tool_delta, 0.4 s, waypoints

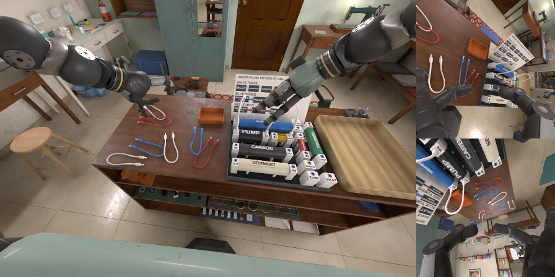R 186 296 396, -56 79 25, -50 -8 -86, 24, tips 0 -22 129, 23 102 129, 0 20 131, -23 103 129. L -149 306 438, 50 68 54, 80 -60 2, 43, tips 0 31 129, 23 -102 129, 0 -29 131, -23 -102 129. Base. Head 6 50. Camera 1475, -1 77 63, 100 1 0

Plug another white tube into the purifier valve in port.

R493505504501501500499t500499500i500500500m500500500r500500500 L503492496499500499501t500501500i500501501m500499500r500500500 B500503500
